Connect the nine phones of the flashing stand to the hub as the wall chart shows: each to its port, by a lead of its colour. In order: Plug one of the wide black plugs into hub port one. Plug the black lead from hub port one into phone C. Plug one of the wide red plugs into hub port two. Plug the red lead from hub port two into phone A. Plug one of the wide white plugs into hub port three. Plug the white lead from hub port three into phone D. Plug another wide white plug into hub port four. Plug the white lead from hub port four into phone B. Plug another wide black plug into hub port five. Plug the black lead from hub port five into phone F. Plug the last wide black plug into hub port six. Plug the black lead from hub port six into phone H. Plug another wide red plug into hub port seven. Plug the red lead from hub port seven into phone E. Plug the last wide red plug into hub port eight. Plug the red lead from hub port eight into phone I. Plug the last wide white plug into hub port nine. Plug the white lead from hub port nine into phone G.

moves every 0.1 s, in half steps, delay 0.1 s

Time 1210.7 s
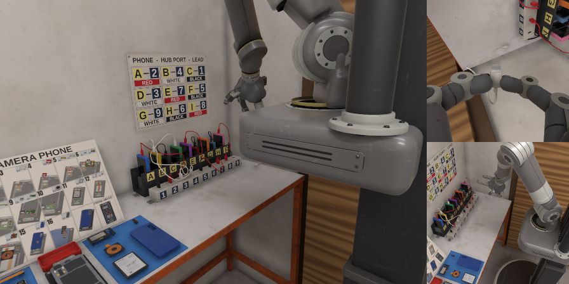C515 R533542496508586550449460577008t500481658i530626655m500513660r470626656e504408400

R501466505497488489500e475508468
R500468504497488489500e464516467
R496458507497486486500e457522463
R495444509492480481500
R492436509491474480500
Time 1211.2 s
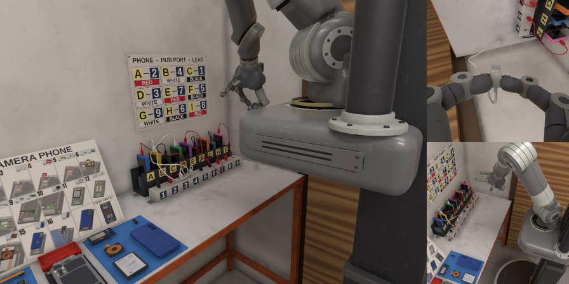C515 R532531498511586550436468570008t500481658i530626655m500513660r470626656e499410391

R489434510490472482500
R489436510487472483500
R488442509486472485500
R484450507487472487500e512492496
R484456504487470490500
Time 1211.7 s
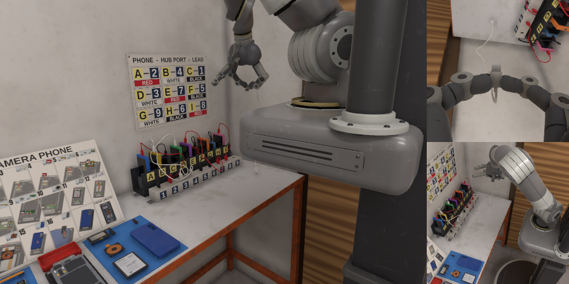C515 R530514500513589543416487552008t500481658i530626655m500513660r470626656e493414383

R485460502487470490500
R483460501486470492500
R478462501485468493500
R479464499487468495500
R480468498489468496500e539476505
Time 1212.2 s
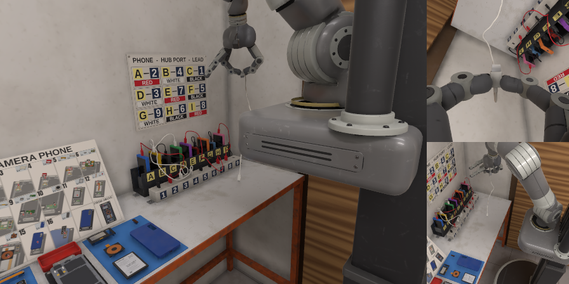C515 R524502500510593535403501525008t500481658i530626655m500513660r470626656e499409383

R480472495489466498500
R478476494488466500500
R476478493488466500500
R474480493490466501500
R475480492492466502500
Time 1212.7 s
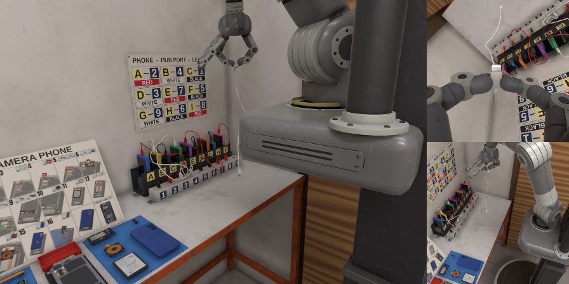C515 R518494498502596527400504492008t500481658i530626655m500513660r470626656e510403384

R474482493493468503500e543484510
R469490498495474504500e535486512
R464498506500480504500e517494510
R458508512504486505500e502500508
R458512515507492504500e494502506
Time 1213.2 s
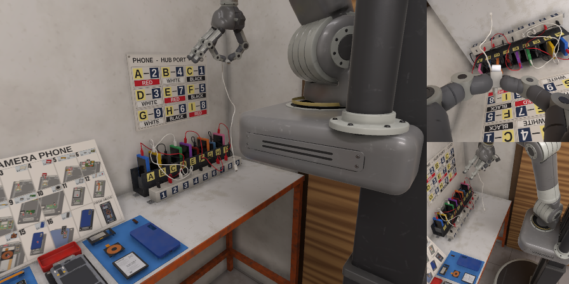C515 R510491497493597521407501465008t500481658i530626655m500513660r470626656e519400387

R462514517510496503500
R468512514507498504500
R479508508505498503500
R490504505
R496502502
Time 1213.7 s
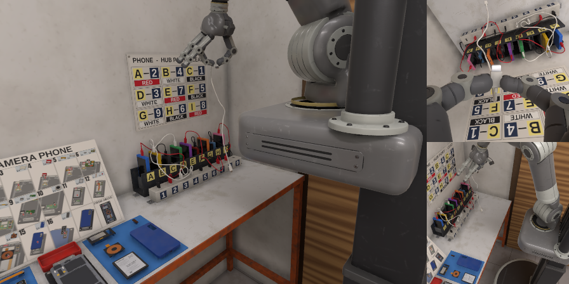C515 R500494501489596527408500460008t500481658i530626655m500513660r470626656e516401388

hold
hold
hold
hold
hold
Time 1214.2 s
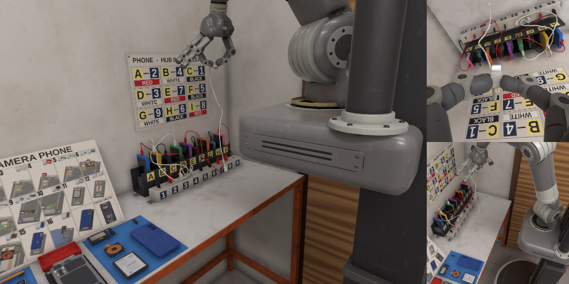C515 R499494502488596527408500460008t500481658i530626655m500513660r470626656e516401388

hold
hold
hold
hold
hold
